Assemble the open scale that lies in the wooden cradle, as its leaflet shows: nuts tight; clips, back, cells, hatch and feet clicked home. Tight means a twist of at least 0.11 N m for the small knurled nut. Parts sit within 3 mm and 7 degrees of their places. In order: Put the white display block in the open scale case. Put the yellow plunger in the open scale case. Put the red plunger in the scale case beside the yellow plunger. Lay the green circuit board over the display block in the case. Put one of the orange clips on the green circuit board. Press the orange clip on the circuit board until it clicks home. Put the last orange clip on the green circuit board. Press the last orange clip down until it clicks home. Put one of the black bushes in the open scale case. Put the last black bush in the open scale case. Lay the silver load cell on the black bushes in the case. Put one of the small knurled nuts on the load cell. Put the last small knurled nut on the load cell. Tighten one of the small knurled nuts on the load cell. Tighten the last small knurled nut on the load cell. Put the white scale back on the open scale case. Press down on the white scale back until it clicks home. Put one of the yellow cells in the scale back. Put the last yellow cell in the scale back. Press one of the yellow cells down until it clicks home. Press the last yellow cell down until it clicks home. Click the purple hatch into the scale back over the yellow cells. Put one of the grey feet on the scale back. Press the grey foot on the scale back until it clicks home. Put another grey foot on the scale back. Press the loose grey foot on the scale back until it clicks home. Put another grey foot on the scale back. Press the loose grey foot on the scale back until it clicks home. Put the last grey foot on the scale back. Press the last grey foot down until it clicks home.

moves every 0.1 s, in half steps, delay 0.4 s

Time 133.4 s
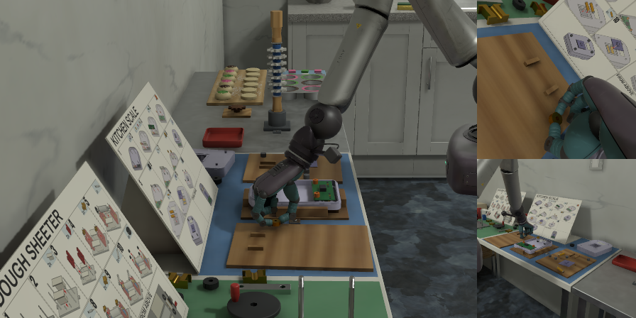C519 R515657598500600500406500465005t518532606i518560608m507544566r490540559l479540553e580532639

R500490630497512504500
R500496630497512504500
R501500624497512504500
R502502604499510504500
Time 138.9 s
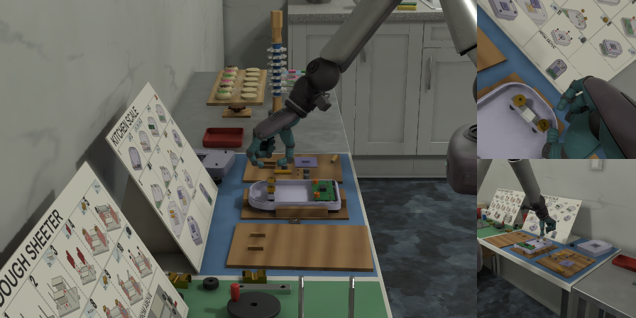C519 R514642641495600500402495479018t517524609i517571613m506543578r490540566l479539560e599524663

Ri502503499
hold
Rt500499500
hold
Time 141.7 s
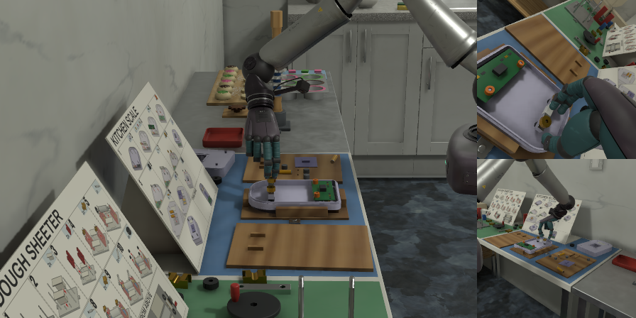C519 R514643641500600496517496401034t515523624i523571625m506572625r490540566l479539560e578538659

R503498496502356500500t500507498i500497499m500496499r500501500l501500500e485552338
R503498496502354500500t500495501i500502500m500501500r500500501l500500501e508540333
R503498496502354500500t500496501e531532329
R503496496502354500500e554526326
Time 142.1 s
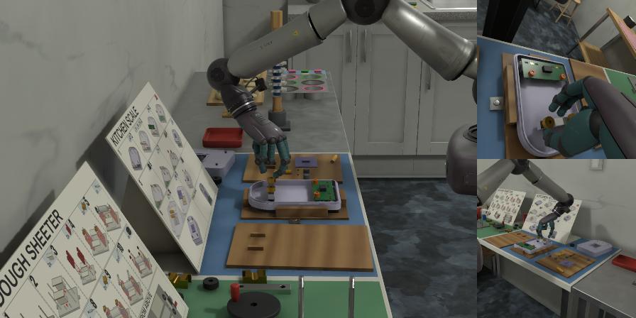C519 R514643641501600498584498446023t515529623i523567625m506569625r490540565l479539559e564550639

R502496498502354500500e574524328
R502496498502354500500e591524334
R502496500502354500500e603528346
R502496500502354502500e611528364
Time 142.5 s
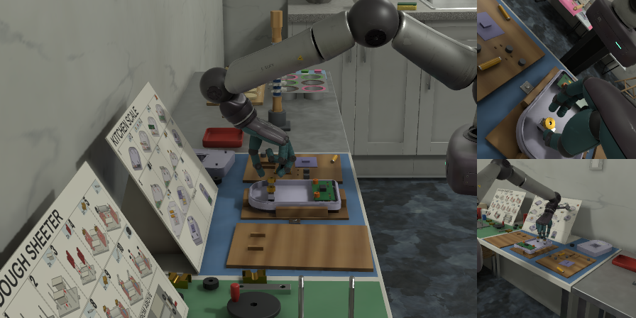C519 R514644641501600499597499526027t515526624i523568625m506569625r490540566l478539560e564557612

R502494500502354502500e609524388
R502492500502354502500e598502420
R504494503502356502500e576446478
R503496505502362502500
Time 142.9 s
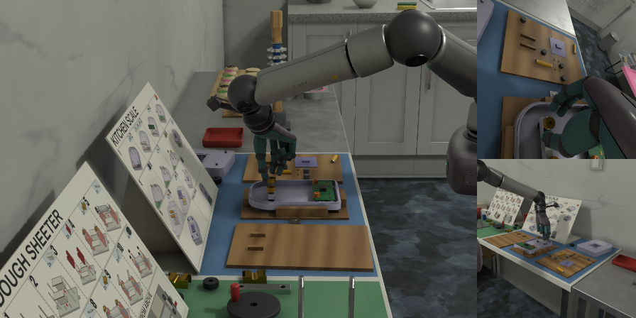C519 R514644640501600499546500589029t515525624i523569625m506569625r490540566l478539560e577560585

R505498507502370502500
R504496503501402504500
R502494500501442504500
hold
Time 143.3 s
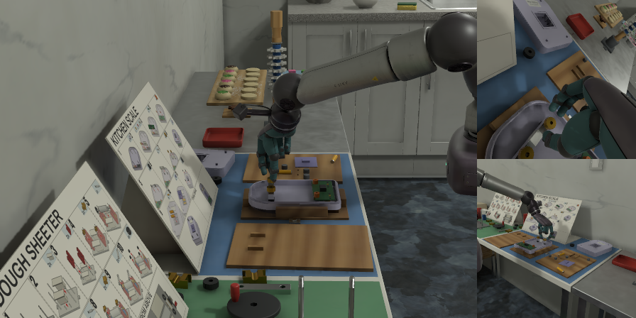C519 R514644640502600498465502594029t515525624i523569625m506569625r490540566l478539560e593560571

R503496496502492502500
hold
hold
R504502503t500506500i500497501m500496501
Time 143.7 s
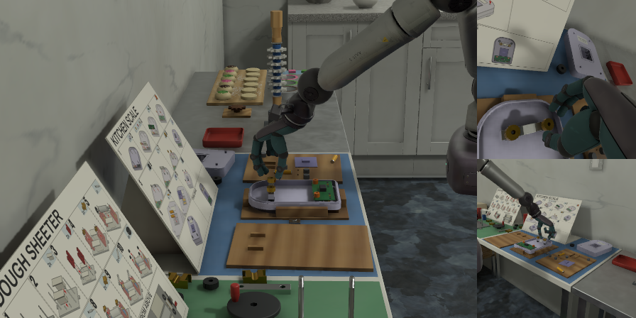C519 R514644641501600499423501564029t515525624i523569625m506569625r490540566l478539560e596537588

R504508503
R504514503t500505500i500495500m500496500
R504514503t500504500i500493500m500494500
R504510503t500504500i500494500
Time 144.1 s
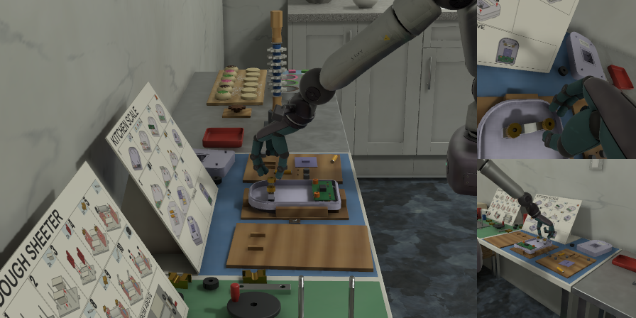C519 R514644640501600500422501563028t515525624i523569625m506569625r490540566l478539560e596536590

Rt500502500i500494500m500495500
Rt500499500i500493500m500494500
R502502502500506500500i500499500m500495500
R504502503498540500500
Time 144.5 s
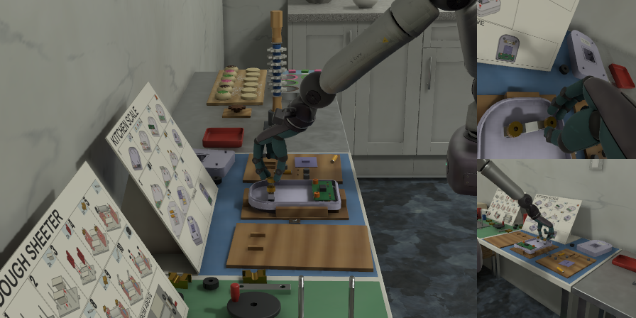C519 R515646641501600500422501563015t515532625i524562626m506562626r490540566l478539560e595537590

R504502501498578500500t500508498i499496498m500499498
R502498498500610500500t501510497i499493498r500500497l501500497
R498494498502628500500t501510498e478678397
R500494500502638500500t503509498m500498499r500500497
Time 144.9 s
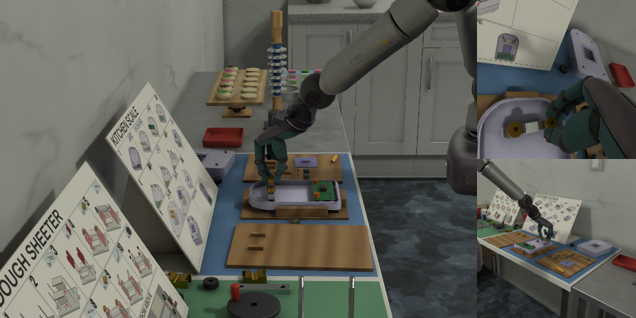C519 R515646641501600500424501565012t515530625i524558626m506557626r490540566l478539560e595537590

R500494500502642500500t504510498i499493498m500497499r500500497l501500497
R502496502502644500500t505510498m500496499r500500497
R502496502502644498500r500500497
R502496502500644498500t505509498m500495498r500500497l500500498
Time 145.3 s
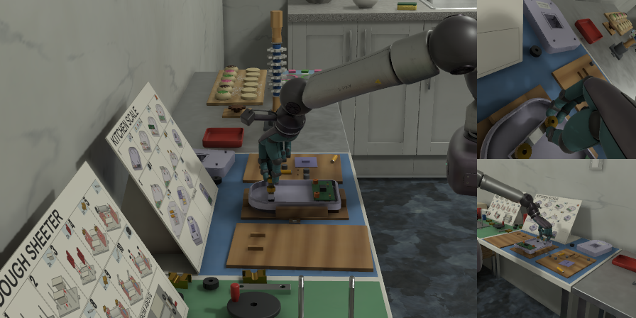C519 R515647641501600498475502597010t512533624i524558626m506558625r490540563l479539557e594561570

R502496502500644498500l500500498
R501496504498644500500
R503498505498644500500r499501499l500501499e420472623
R503496505498642500500e436434634
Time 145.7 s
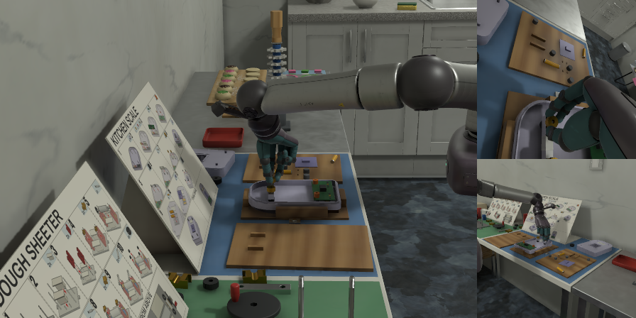C519 R515647640499600500554501584009t513534624i525557626m506558625r491540560l479539554e581578572

R501496504496642499500e455408641
R501494504496644499500t505509497r500501499l500501499e473406633
R502494502498644502500e489416608
R502494500498644502500
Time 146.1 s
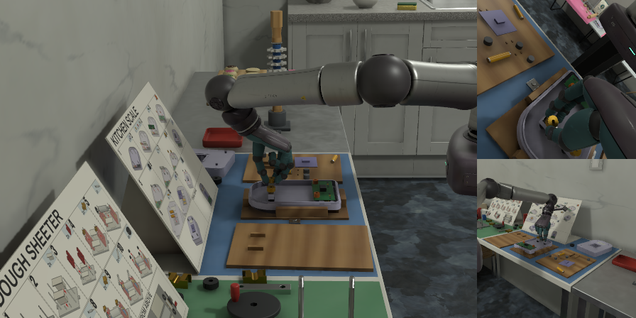C519 R515647640499600501599501517009t514533625i525557626m506558625r490540558l479540552e566581589

R502496500498644502500r500502499l500501499
R502496500498646502500
R502496502498646502500
R502496502498644502500
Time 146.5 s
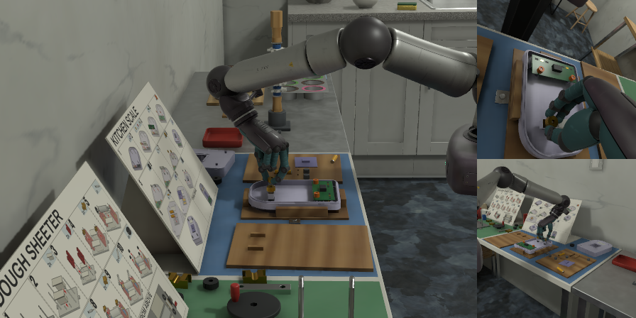C519 R515647641500600501580501440009t515533624i525557626m506557625r490541557l478541551e560566609

R502496502498644502500
R502496502500644502500
R502496502500644502500e565452435
R504496503500642502500
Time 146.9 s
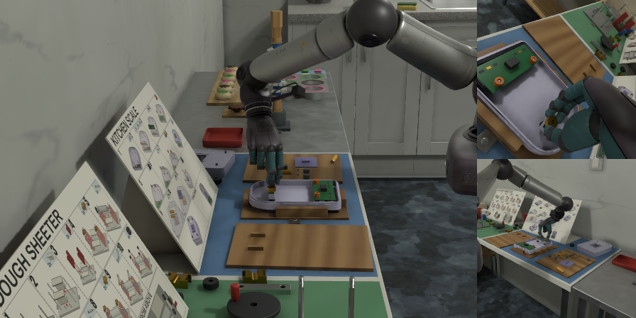C519 R515647640500600501509501400009t516533624i525557626m506557625r490543556l478542551e564556613

R504496503500642502500
R504496503500642502500e581478410
R506496503502640500500t501510497m500497499
R504494503502610502500
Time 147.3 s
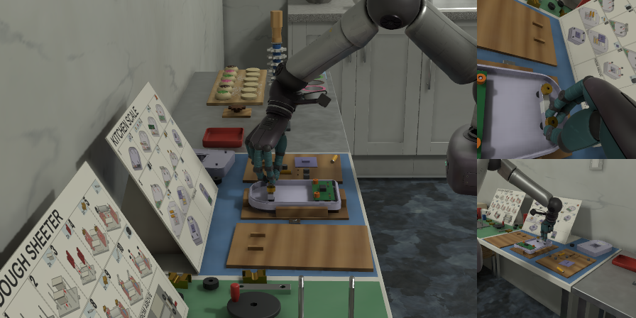C519 R514647640501600501433501426009t517533624i525556626m506557625r490543556l478542551e573547607

R502494502502566502500
hold
R500496502502510502500t502508498i498495498
Rt502507498i498496498m500498499r500500501l501500501
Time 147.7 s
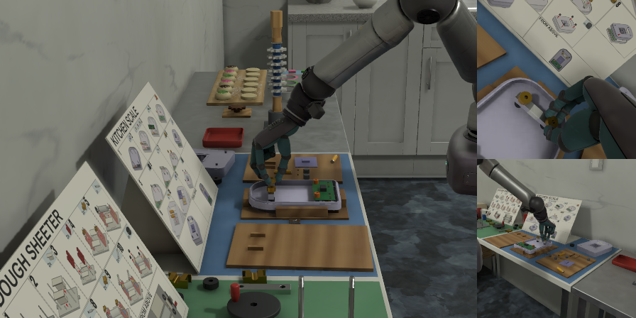C519 R515647640502600499400502497009t516533624i525556626m506557625r490543556l478542551e585543593

Rr500500502l501499502
hold
Rt501505499i499497499
R502500502t500502500i500499500m500499500r500500499l500501499
